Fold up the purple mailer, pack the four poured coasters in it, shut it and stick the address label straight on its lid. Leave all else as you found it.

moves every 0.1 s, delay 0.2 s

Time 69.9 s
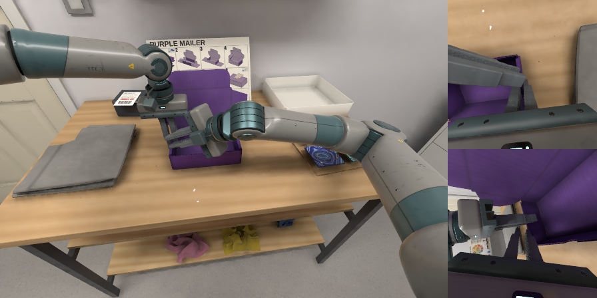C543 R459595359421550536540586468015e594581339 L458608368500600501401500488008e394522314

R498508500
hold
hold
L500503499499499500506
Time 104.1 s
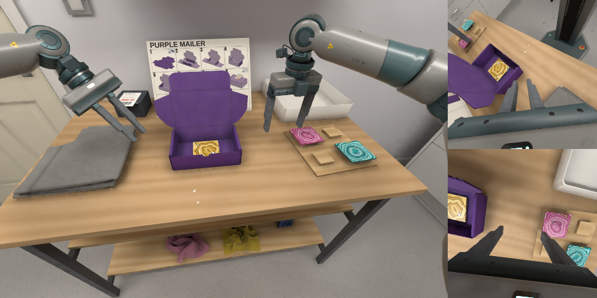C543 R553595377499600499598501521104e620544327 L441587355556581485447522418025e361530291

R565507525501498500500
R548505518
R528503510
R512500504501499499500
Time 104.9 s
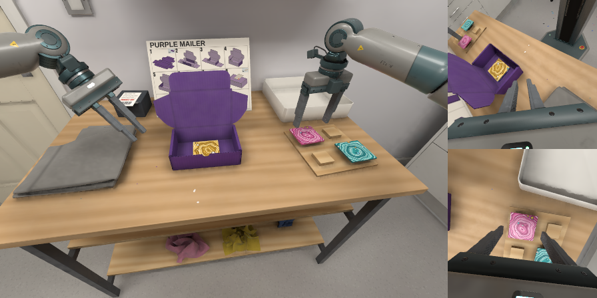C543 R576598386500600500597500524104e629546321 L441587355556581485447522418025e361530291

R501523500
R502530500500500500497
R502529500
R501524500
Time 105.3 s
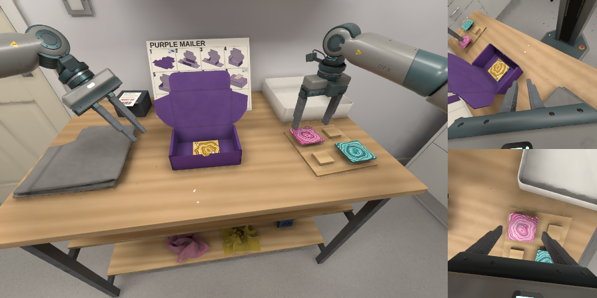C543 R576603386500600500597500524106e629549321 L441587355556581485447522418025e361530291

R500519499
R500513499
hold
hold
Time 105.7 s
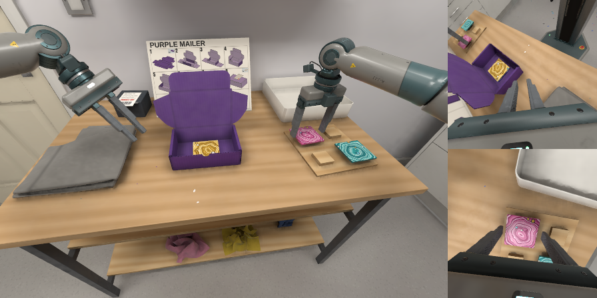C543 R576610387500600500597500524106e630552320 L441587355556581485447522418025e361530291

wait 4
R499499499
hold
R498499499
hold
hold
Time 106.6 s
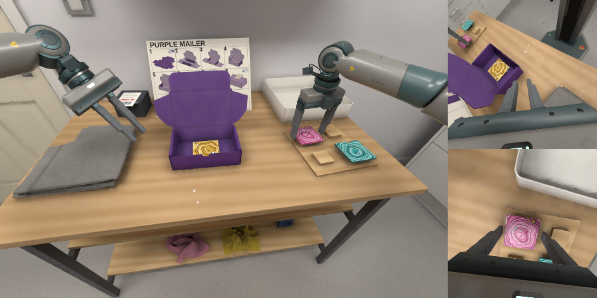C543 R577611387500600500597500524106e630552320 L441587355556581485447522418025e361530291

hold
hold
R500499499500500500460
R500499499500500500460
R500499499500500500460
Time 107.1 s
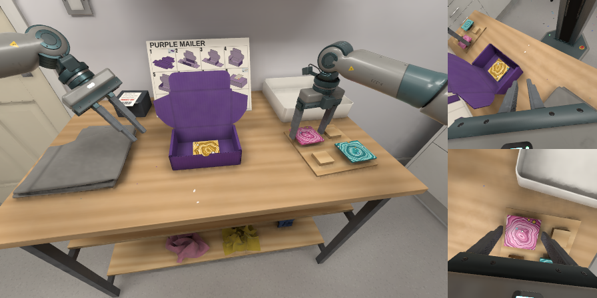C543 R576611387500600500597500524106e630552321 L441587355556581485447522418025e361530291

R500499499500500500490
R499492499500500500490
R498480498500500500490
R491465497
R479454494
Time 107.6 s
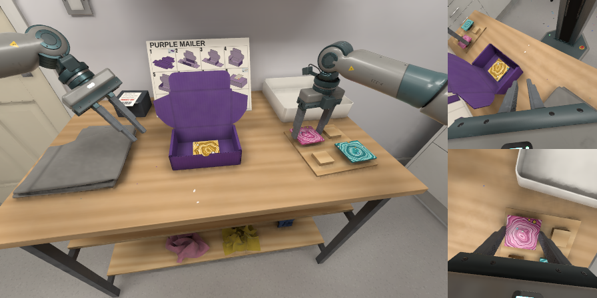C543 R576610387500600500597500524089e629552321 L441587355556581485447522418025e361530291

R464454489e481478514
R451463482500501499500e476479517
R443475475500502499500
R438486471500503500500
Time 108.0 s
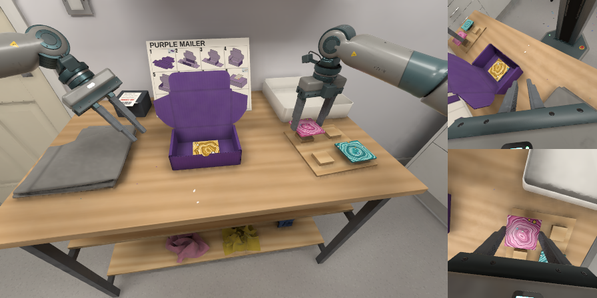C543 R570598385500600500597500524089e625546324 L441587355556581485447522418025e361530291

R436492469499504501500
R434494470499504501500
R433496473
R431497477500503500500
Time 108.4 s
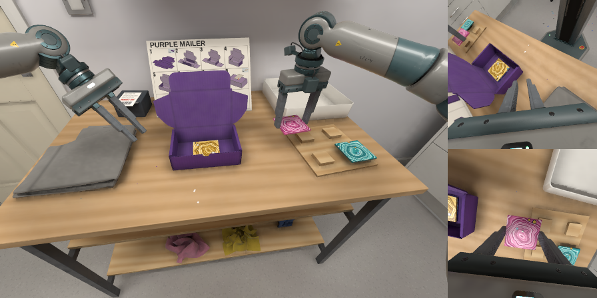C543 R551593377500600500598500521089e617543329 L441587355556581485447522418025e361530291

R430499482500503500500e451493525
R429500486500504501500
R429500489
R429500491500503501500
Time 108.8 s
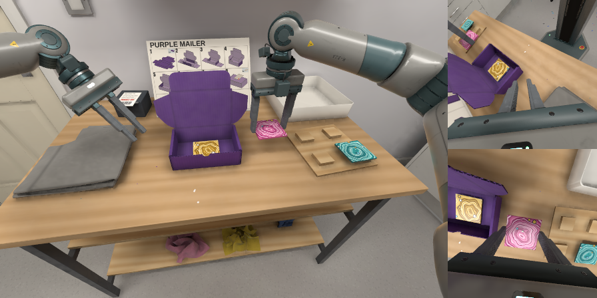C543 R530593371501600500598499517089e604541337 L441587355556581485447522418025e361530291

R428501493500503500500
R428502495500503500500
R428505498500503500500
R429509503
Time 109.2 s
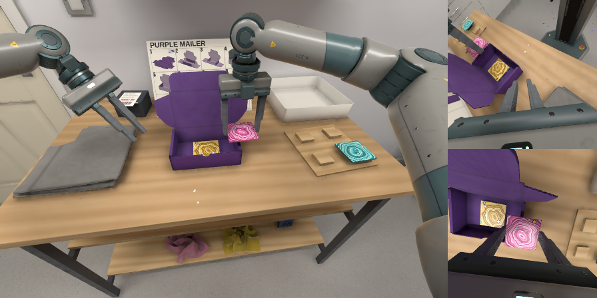C543 R508593368501600499599499514089e585540343 L441587355556581485447522418025e361530290

R441510504501502501500
R462507504
hold
R495500500
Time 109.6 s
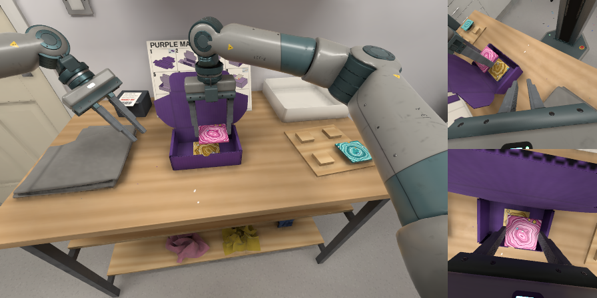C543 R488596369501600499599499512089e567540346 L441587355556581485447522418025e362530290

hold
R500499499
hold
R500506499e500501500
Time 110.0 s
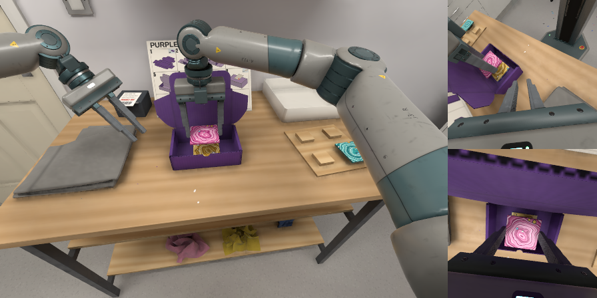C543 R485596370500600500599500511089e566541347 L441587355556581485447522418025e361530290

R501518499
R501529499
R502537499
R501536500
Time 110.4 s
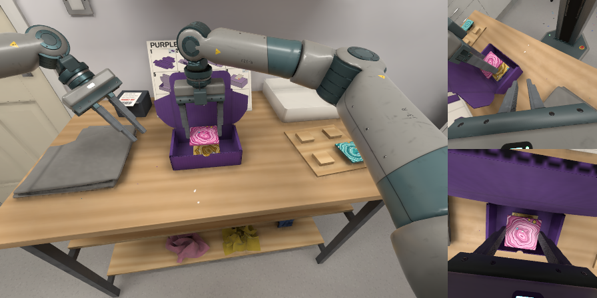C543 R485599370500600500599500511089e566542347 L441587355556581485447522418025e361530291

R501530499
R501521499
R501511499
hold
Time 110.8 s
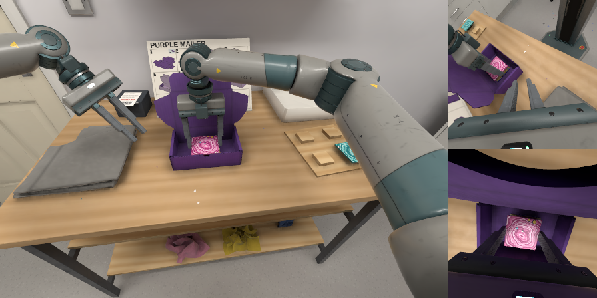C543 R485610370500600500599500511089e566548347 L441587355556581485447522418025e361530290

hold
hold
hold
hold
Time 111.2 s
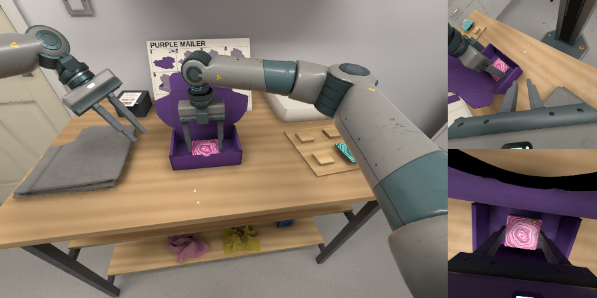C543 R485612370500600500599500511089e567549347 L441587355556581485447522418025e361530290

R502500499
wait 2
R502500500500500500515 L501499499500500500540
L501499499500500500540
L501499499500500500538
R501499499
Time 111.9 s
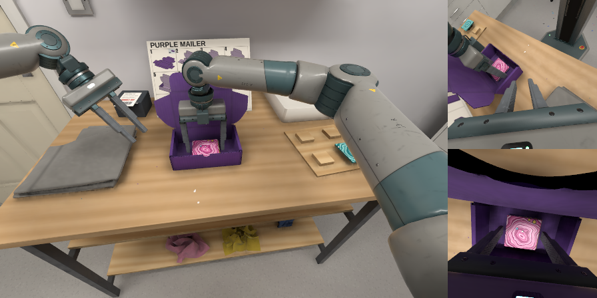C543 R485612370500600500599500511104e567549347 L441587355556581485447522418063e361530290

R501495498 L501498500500499500500
R501476497 L500496507497494497500
R503455497 L499494515494488493500
R515445497 L498492521492483489500
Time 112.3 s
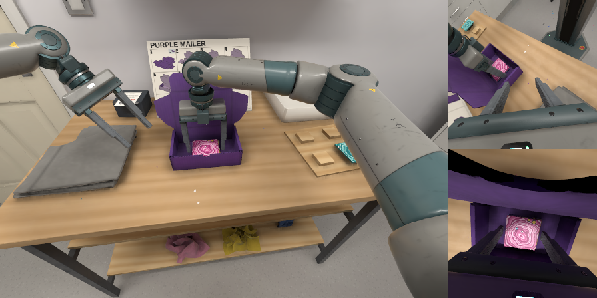C543 R485611369500600500599500511104e567548347 L441587355557581485448522417071e361530290

R529448498500499500500 L497491525491481487500
R549464499 L497491526490480487500e499514503
R563478501500498500500 L497490527490480487500e499514503
R573490501 L497491527490480487500e499512502
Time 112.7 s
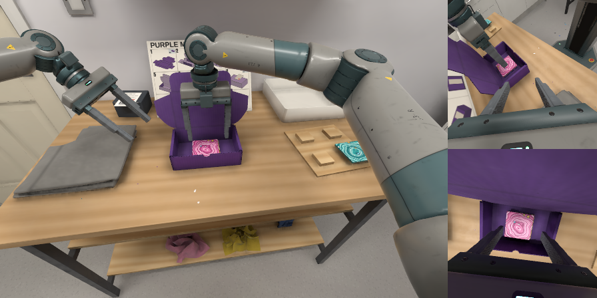C543 R492596369500600500599500512104e573540346 L440584363569572490466519408071e361534291

R577495502500498500500 L496490528490480487500
R578497502499498500500 L496490528490479487500
R578497502499498499500 L498491528490479487500
R578498501499498499500 L507493528491480487500
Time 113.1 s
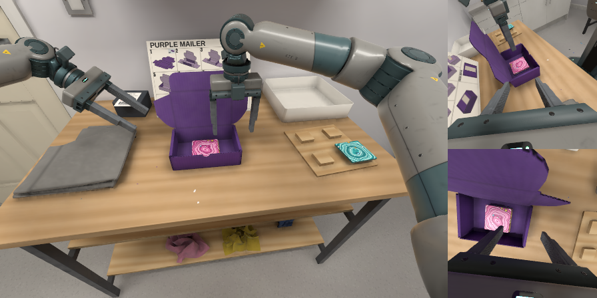C543 R514593370499600500599501514104e593540341 L438582371579561498489511401071e360537291

R578499500500498499500e559504472 L519495528492483488500
R578500498 L538501525494488491500
R579502497500498500500 L555505520
R579503496 L566509516e528502529
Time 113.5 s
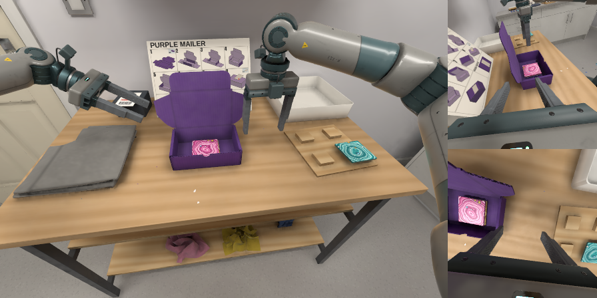C543 R537593370500600500599500516104e612542332 L442581380585551508508502400071e361541293

R578504495 L568510513
R577504494 L551508509
R577504493500499499500 L530504504
R576504493e542508459
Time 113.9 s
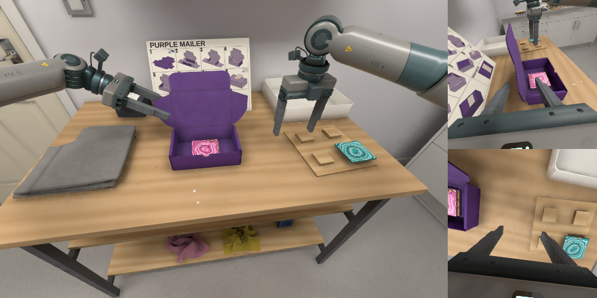C543 R561594369499600500599501517104e629545320 L461583385586550509511500401071e368541301

R576504493e538505459
R576504493500499499500
R577505493
R577505493
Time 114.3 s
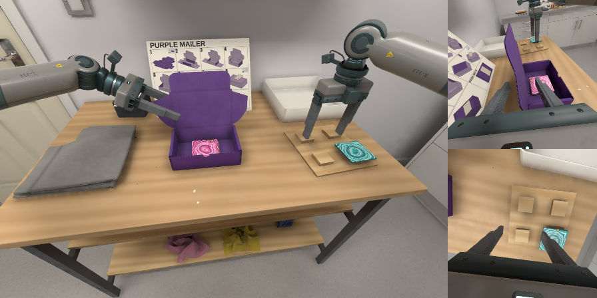C543 R584596368499600500598501518104e642547307 L465584385586550510511500401071e369541302

R574504494
R554503495500499499500
hold
R512499498
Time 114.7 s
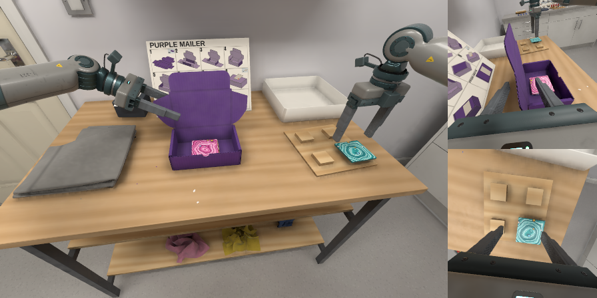C543 R607598366499600500598501519104e650549295 L464584385586550510511500401071e369541302

hold
R501498499
hold
hold
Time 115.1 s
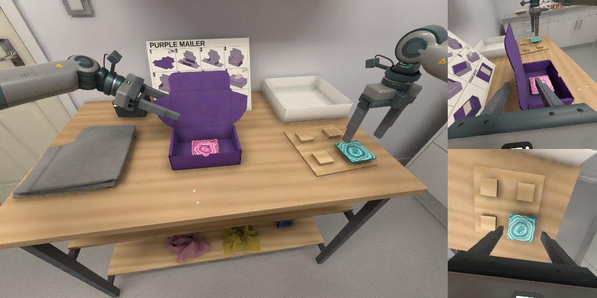C543 R610598366500600500598500520104e651550294 L464584385586550510511500401071e369541302

hold
R498498499
R497498499
hold
hold
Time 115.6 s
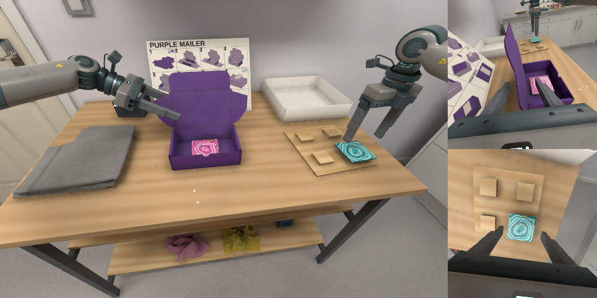C543 R610598366500600500598500519104e651550294 L464584385586550510511500401071e369541302

hold
hold
R499511497500500500505 L498499497500500500460
R499523496 L498499496500500500460
R499530495500500500497 L498499496500500500460
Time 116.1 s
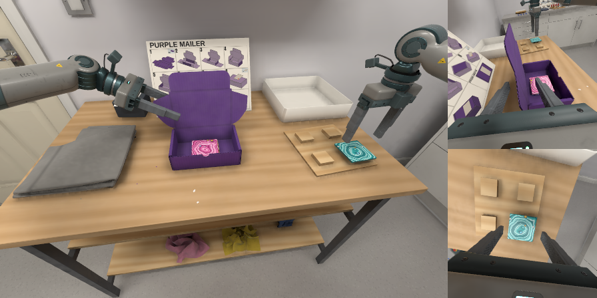C543 R609598366500600500598500519107e651550294 L465584385586550510511500401071e369541302

R499529496 L499499497500500500465
R499524497
R499519498
R499512499
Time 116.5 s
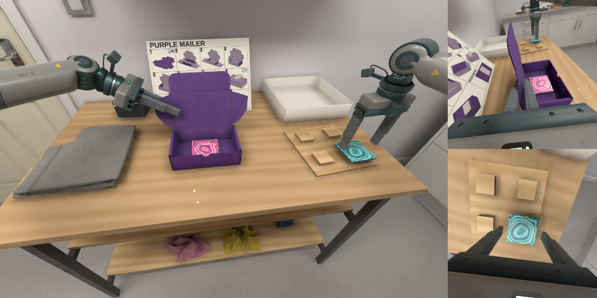C543 R609606365500600500598500519106e652553292 L464584385586550509511500401003e369541302

hold
R499502499
hold
hold
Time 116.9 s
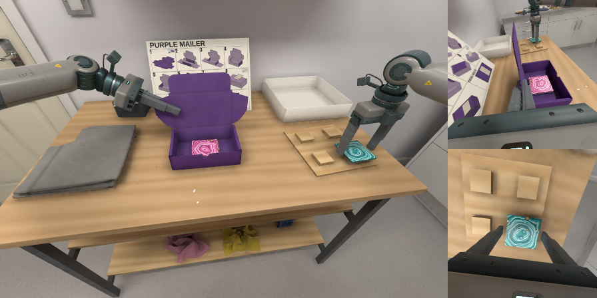C543 R609611365500600500598500520106e652554292 L464584385586550509511500401003e369541302

hold
R499499499500500500460
R499499499500500500460
R499498499500500500460
R499498499500500500490
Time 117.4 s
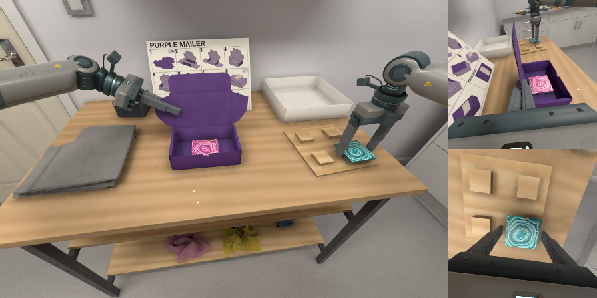C543 R609611365500600500598500519090e652554292 L464584385586550509511500401003e369541302

R499496499500500500490
R498485499500500500490
R494471499e496489506
R482458498
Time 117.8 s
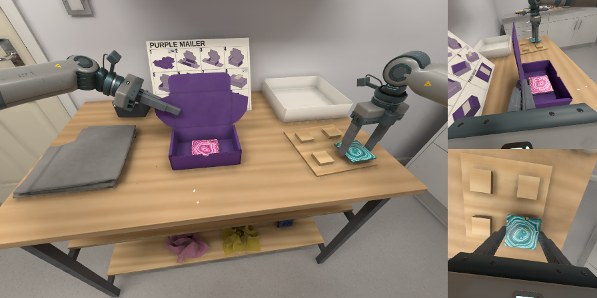C543 R609610365500600500598500520089e652553292 L464584385586550509511500401003e369541302

R467452498
R449459499
R437471502500501500500
R429484503
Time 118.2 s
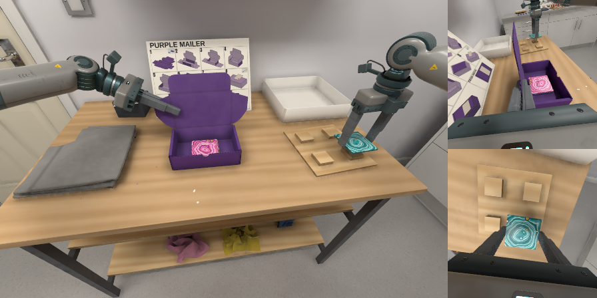C543 R601597365500600500598500519089e649549297 L464584385586550509511500401003e369541302

R425491505
R424495505500501500500e461490545
R423496505
R423497505500501500500
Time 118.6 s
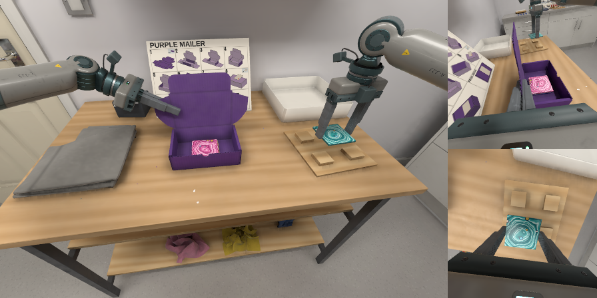C543 R580594366500600500598500518089e640546310 L464584385586550509511500401003e369541302

R423496505500501501500
R423497505500502501500
R423497504
R423498502e443493538
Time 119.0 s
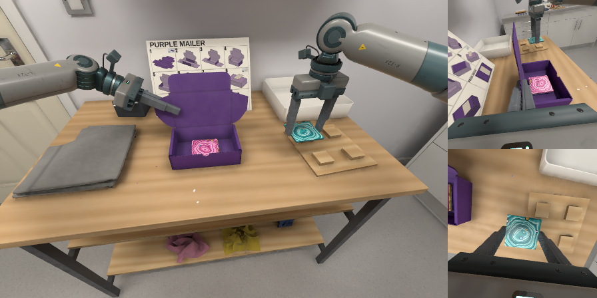C543 R557593368500600499599500517089e626543323 L464584385586550509511500401003e369541302

R423499501500501500500e442493535
R423499499501502500500e440492532
R423500496
R423500495501502501500
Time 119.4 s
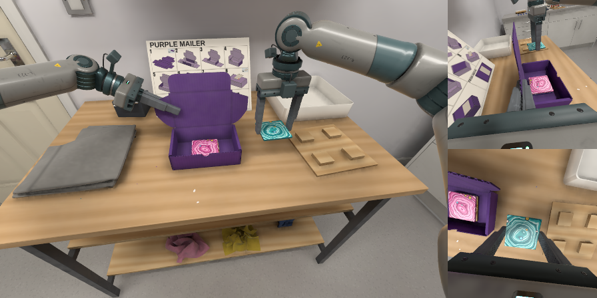C543 R533593369501600499599499515089e608541334 L464584385586550510511500401003e369541302

R423500494500502501500
R423501494500502501500
R423503495500502501500
R424507500
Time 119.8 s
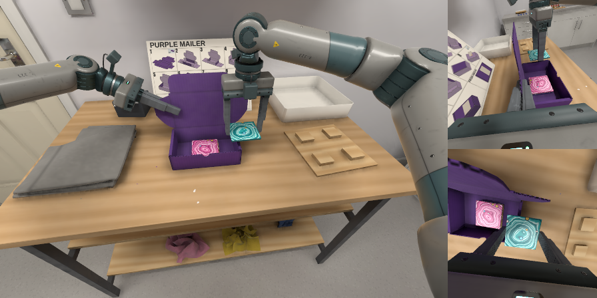C543 R510593368501600499599500513089e589540342 L464584385586550510511500401003e369541301

R429510504
R448509504501501500500
hold
hold
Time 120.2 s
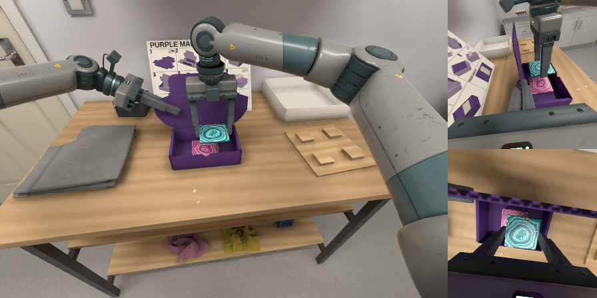C543 R488596369501600499599500512089e569540346 L465584384586550509511500401003e369541301

hold
R500499500500500501500
hold
R500501500
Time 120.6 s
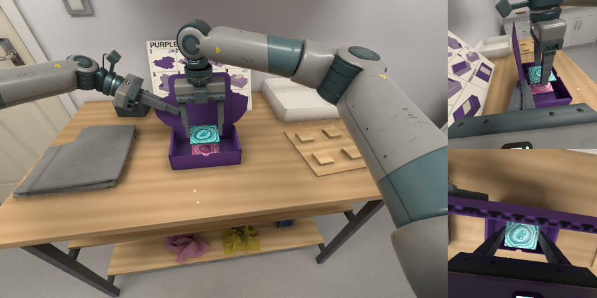C543 R485596369500600500599500511089e566540346 L464584384586550509511500401003e369541301

R501510499e499505501
R501520499e502510501
R501529499
R501532499
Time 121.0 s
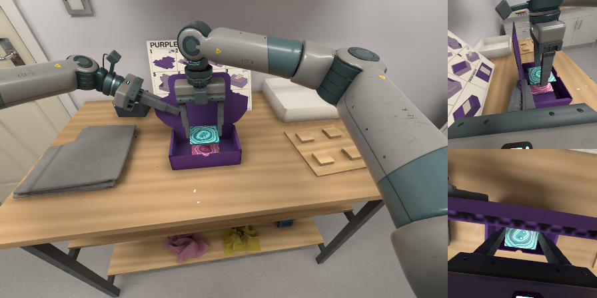C543 R485599369500600500599500511089e566541347 L464584385586550510511500401003e369541301

R501529499
R501524499
R501516499
hold
